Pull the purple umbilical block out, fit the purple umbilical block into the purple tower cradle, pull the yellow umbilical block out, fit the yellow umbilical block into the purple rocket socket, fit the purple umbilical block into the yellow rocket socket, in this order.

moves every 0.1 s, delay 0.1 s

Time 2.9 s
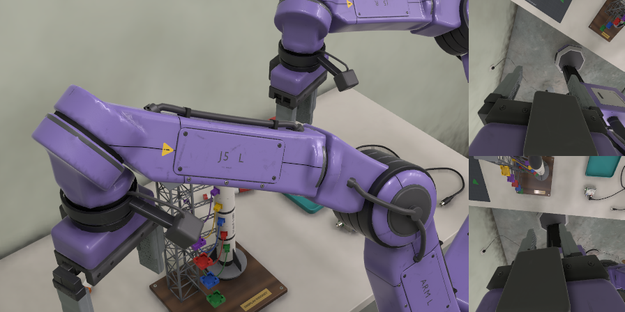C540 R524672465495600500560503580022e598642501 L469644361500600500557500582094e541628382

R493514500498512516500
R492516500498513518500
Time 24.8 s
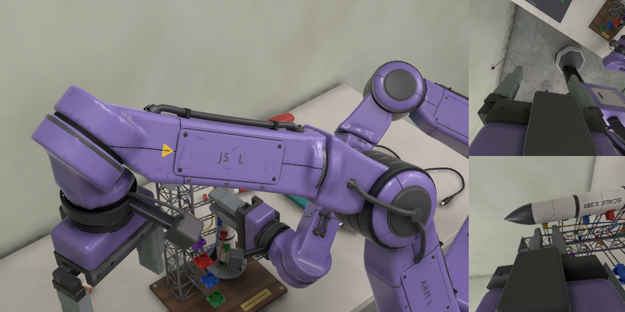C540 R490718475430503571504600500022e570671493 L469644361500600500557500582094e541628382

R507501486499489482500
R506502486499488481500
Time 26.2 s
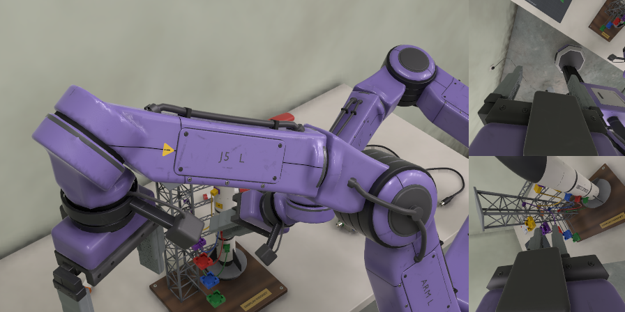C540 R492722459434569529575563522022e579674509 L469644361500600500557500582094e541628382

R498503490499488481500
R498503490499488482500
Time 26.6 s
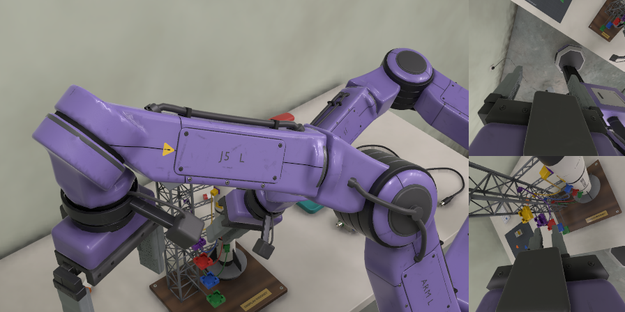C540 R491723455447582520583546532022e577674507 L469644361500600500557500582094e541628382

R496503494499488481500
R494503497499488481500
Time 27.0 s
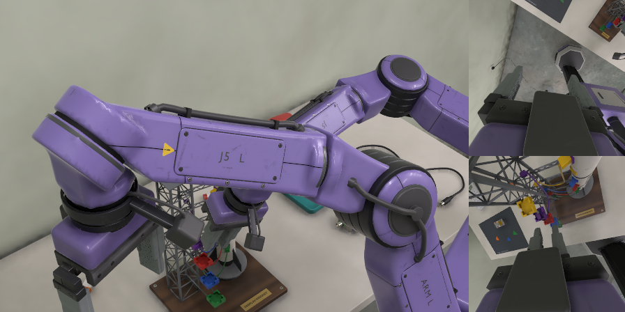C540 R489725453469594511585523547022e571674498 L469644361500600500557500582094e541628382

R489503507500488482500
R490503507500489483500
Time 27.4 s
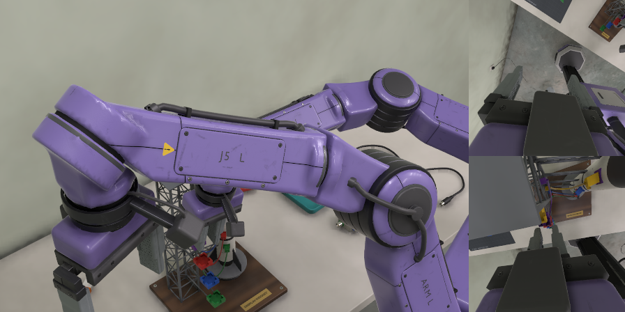C540 R486726455487599508581506558022e567675489 L469644361500600500557500582094e541628382

R496506503500497496500
R498505503
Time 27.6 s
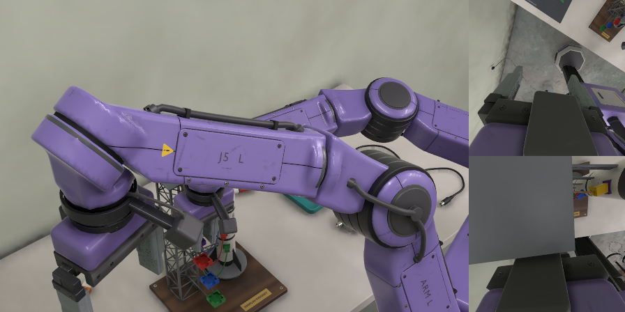C540 R484727456494600507579501561022e565676484 L469644361500600500557500582094e541628382

R499504502
R500503501
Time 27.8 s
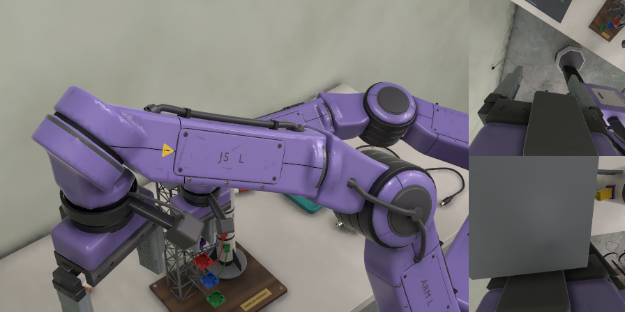C540 R484728456495600507578500562022e565677483 L469644361500600500557500582094e541628382

hold
hold
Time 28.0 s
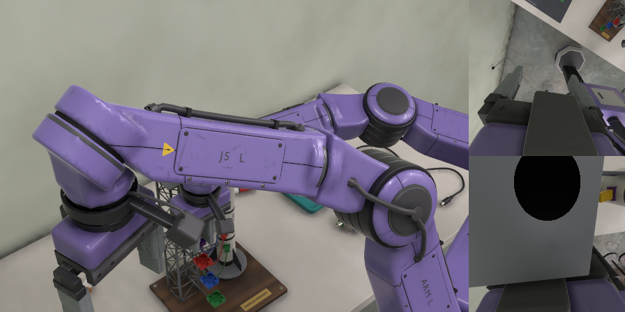C540 R484728456495600507578500562022e565677483 L469644361500600500557500582094e541628382

hold
R500501500500500500478
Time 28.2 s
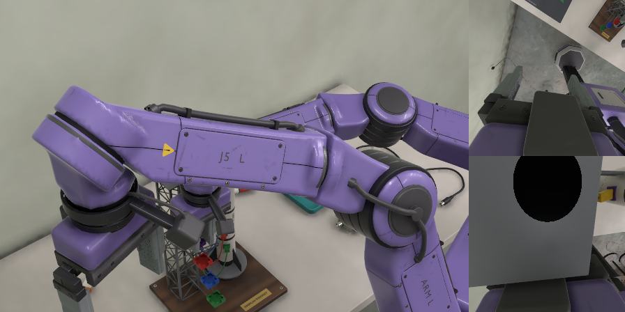C540 R484728456495600507578500562022e565677483 L469644361500600500557500582094e541628382

hold
hold
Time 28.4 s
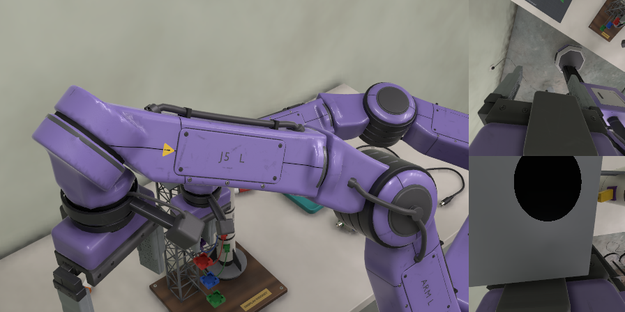C540 R484728456494600507578500562006e565677483 L469644361500600500557500582094e541628382

hold
hold
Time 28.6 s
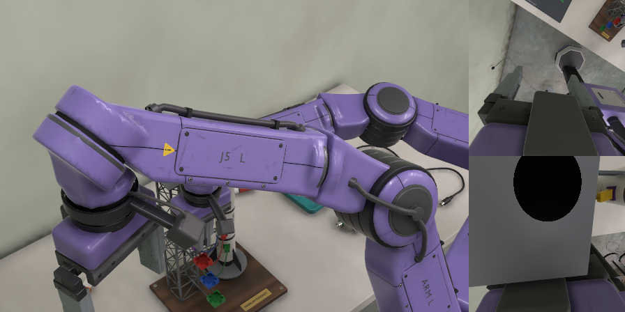C540 R484728456494600507578500562007e565677483 L470644361500600500557500582094e541628382

hold
hold
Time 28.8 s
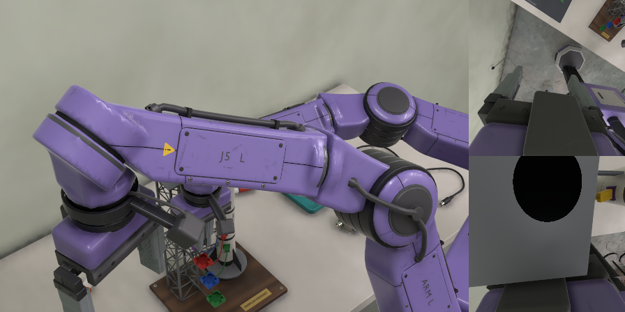C540 R484728456495600507578500562007e565677483 L470644361500600500557500582094e541628382

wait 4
R500499500
R500497500
R499494500
R500490500
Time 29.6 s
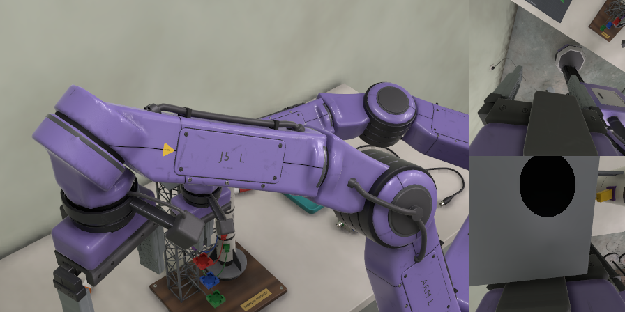C540 R484728456495600507578500562007e565677483 L469644361500600500557500582094e541628382

R501489499
R503490497500501502500
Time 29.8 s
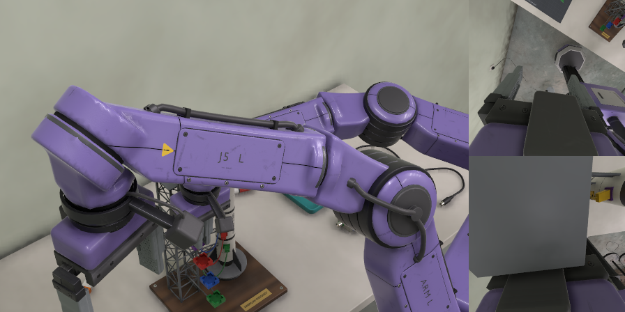C540 R484727456495600507578500562007e565676483 L469644361500600500557500582094e541628382

R506494494499503505500
R509497492499505509500
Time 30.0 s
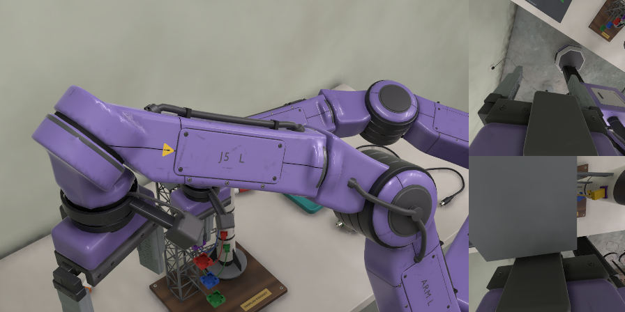C540 R484724456493599507579501561007e566674485 L469644361500600500557500582094e541628382

R510499491499507513500
R511499491499509516500
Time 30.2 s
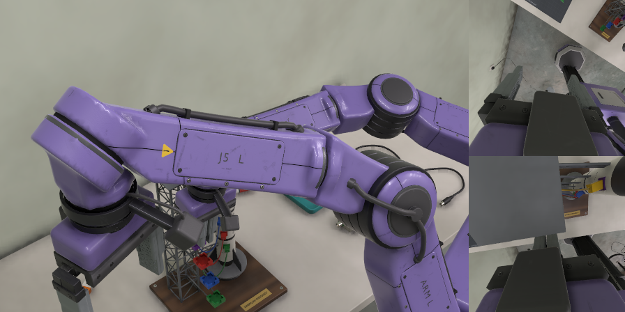C540 R486724454487599507581507559007e568674491 L469644361500600500557500582094e541628382

R510500493498510518500e514505534
R509501496498510519500
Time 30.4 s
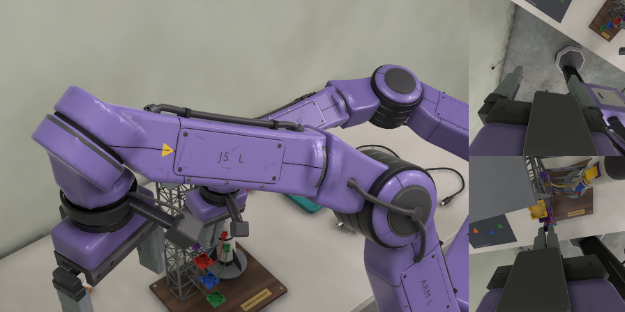C540 R488724452477597508583516553007e571674497 L469644361500600500557500582094e541628382

R508502501498511518500
R507502505498511518500
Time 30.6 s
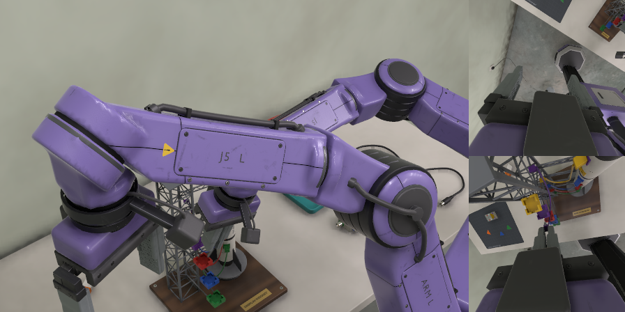C540 R489724452468594508584524549007e572675500 L469644361500600500557500582094e541628382

R506503508498511519500
R505503509498510519500
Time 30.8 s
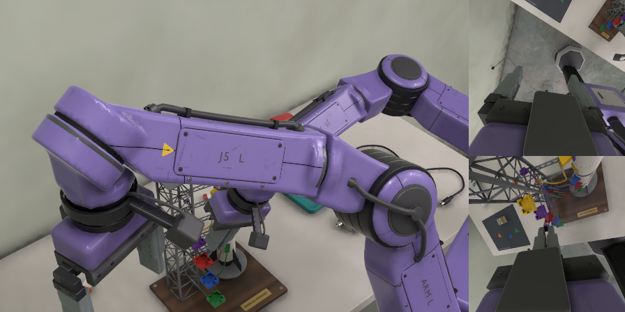C540 R491725453455589510583537541007e576676507 L469644361500600500557500582094e541628382

R505503510499510519500
R505503510499511519500
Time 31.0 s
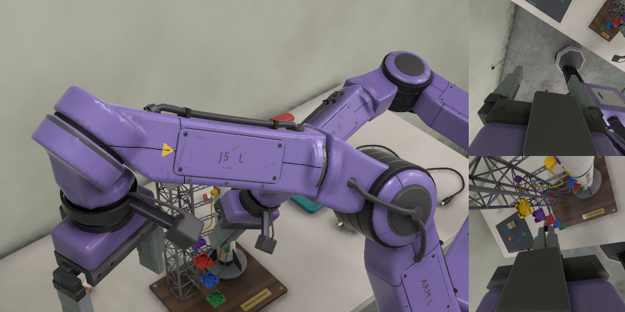C540 R492725455445582512580548535007e579677511 L469644361500600500557500582094e541628382

R505504511499511519500
R505503511498511519500
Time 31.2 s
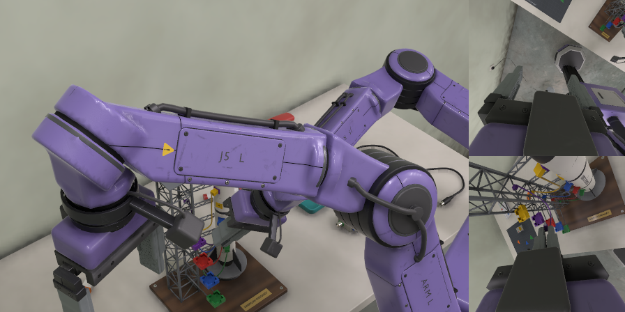C540 R492726456438577515577556531007e580678512 L469644361500600500557500582094e541628382

R505503511498511518500
R505503511499511518500e504506506
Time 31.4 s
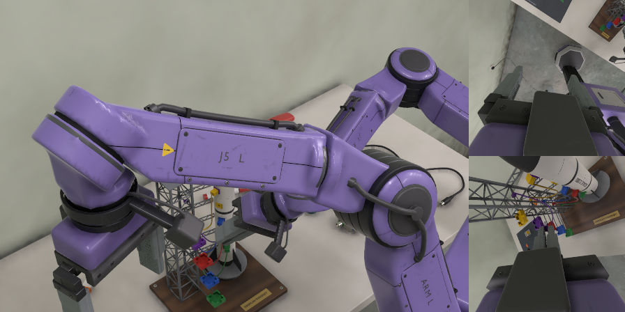C540 R493726458430569519572565525007e582678514 L469644361500600500557500582094e541628382

R505503511499511519500e502507504
R505503511499511519500
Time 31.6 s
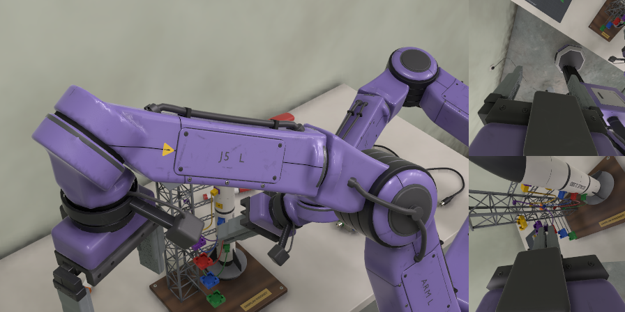C540 R494727461423559525563575518007e583680516 L469644361500600500557500582094e541628382

R505502511499510519500
R504502511499510519500
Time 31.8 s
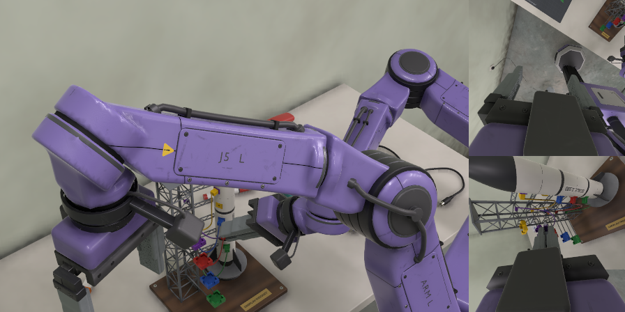C540 R495727463418549530554583513007e583681516 L469644361500600500557500582094e541628382

R502502511499511519500
R499501511499511519500
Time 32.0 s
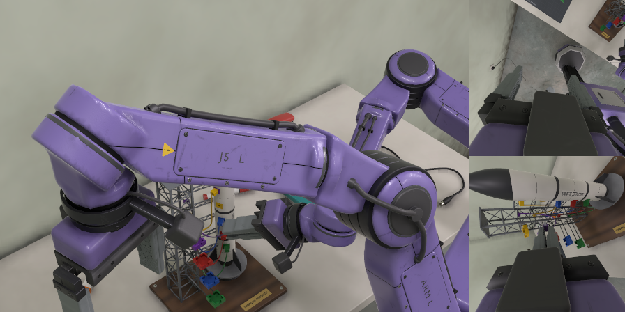C540 R496728465415539535544589509007e582681515 L469644361500600500557500582094e541628382

R494500511499511519500
R490500512499511519500
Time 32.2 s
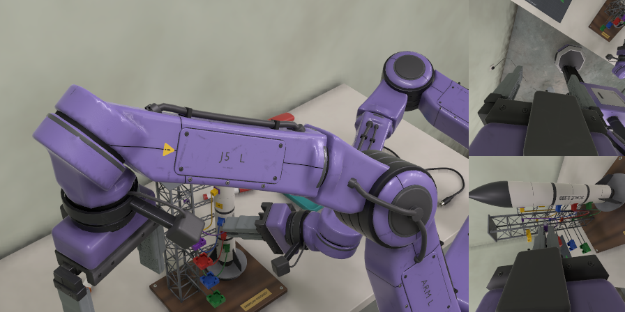C540 R496728467413529541534594506007e580681513 L469644361500600500557500582094e541628382

R487500512499511519500
R487500512499510518500
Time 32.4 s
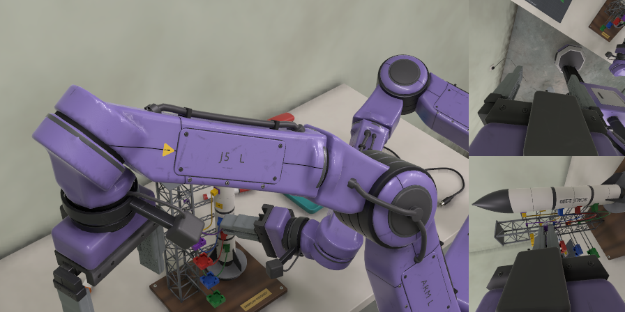C540 R494728469413521545525597504007e578681511 L469644361500600500557500582094e541628382

R488499510499509516500
R490499508499507513500
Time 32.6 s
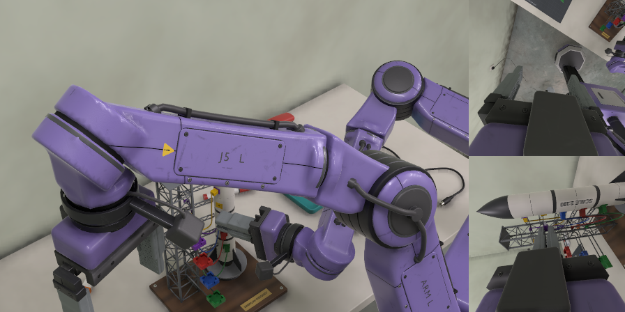C540 R491728472415508552511599501007e574683506 L469644361500600500557500582094e541628382

R494499505499505509500
R497500503
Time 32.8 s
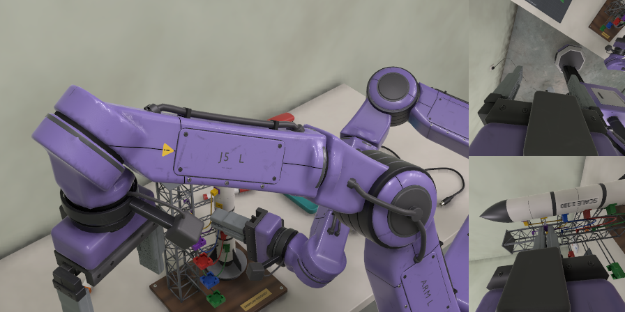C540 R489728473417502556503600500007e572683503 L469644361500600500557500582094e541628382

hold
R500500501
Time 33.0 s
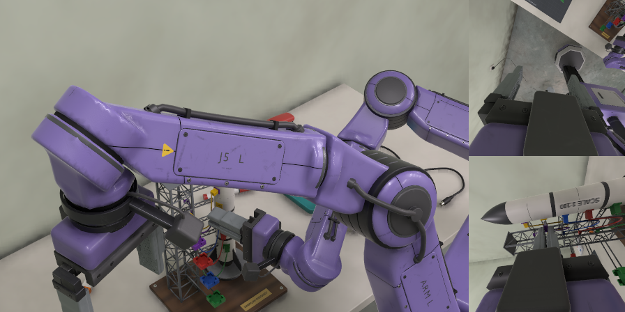C540 R489728473418500557500600500007e572684503 L469644361500600500557500582094e541628382

hold
hold
hold
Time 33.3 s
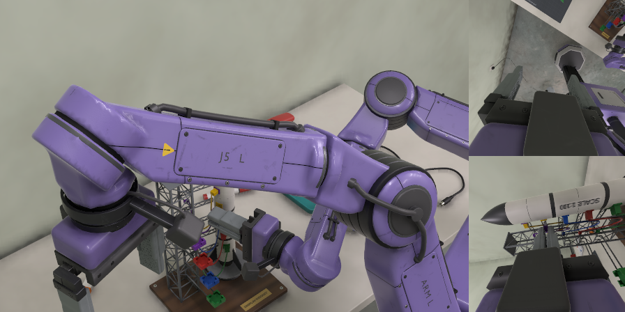C540 R489728474418500557500600500007e572684503 L469644361500600500557500582094e541628382

R500500501
R501499502500501501500
R502499504
R503499505
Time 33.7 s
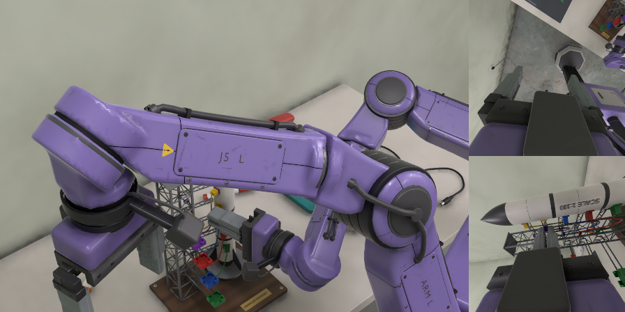C540 R489728474418500557500600500007e572683503 L469644361500600500557500582094e541628382

R504500506
R504500507500501500500
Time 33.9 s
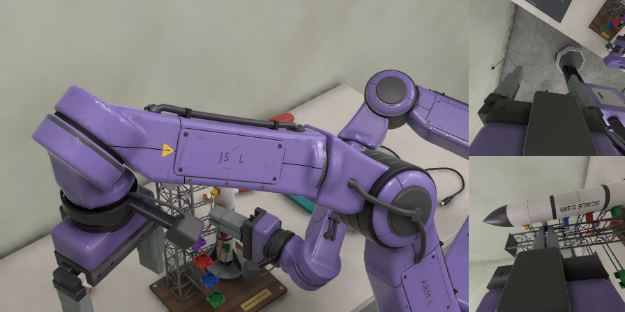C540 R489727475418500557500600500007e572683503 L469644361500600500557500582094e541628382

R504500507
R504500507
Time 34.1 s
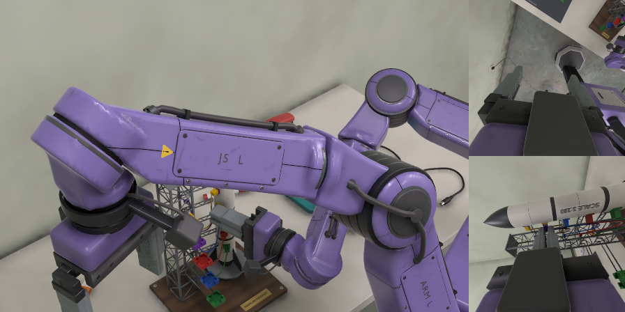C540 R490727475418500557500600500007e573683504 L469644361500600500557500582094e541628382

hold
R502500504e501504503
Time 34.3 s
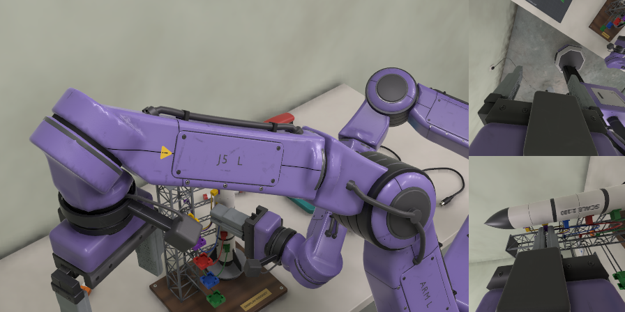C540 R490727476418500557500600500007e573683505 L469644361500600500557500582094e541628382

R500500501e500503501
R500500499500500500500
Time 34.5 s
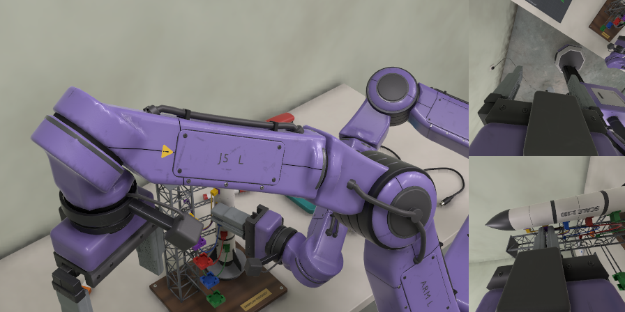C540 R490727476418500557500600500007e573684505 L469644361500600500557500582094e541628382

hold
R500500499
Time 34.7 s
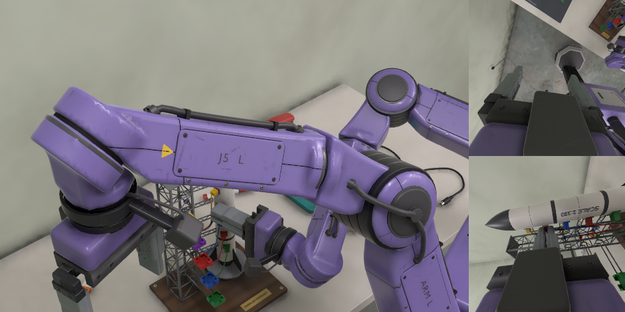C540 R490727476418500558500600500007e573684505 L469644361500600500557500582094e541628382

hold
hold
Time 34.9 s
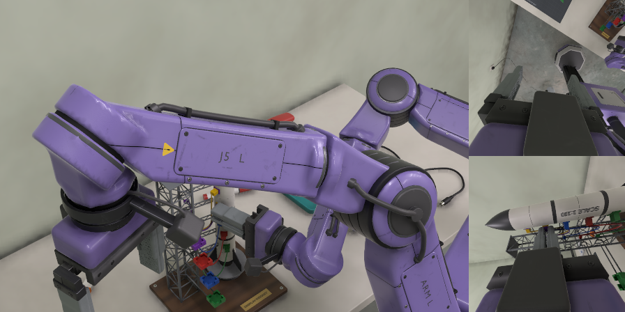C540 R490727476418500557500600500007e573684505 L469644361500600500557500582094e541628382

hold
hold
R500500500500500500515
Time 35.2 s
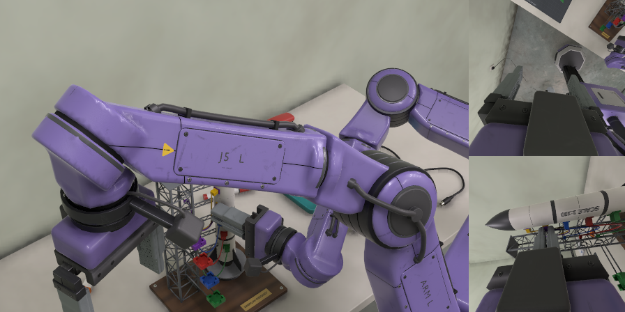C540 R490727476418500557500600500007e573684505 L469644361500600500557500582094e541628382

hold
hold
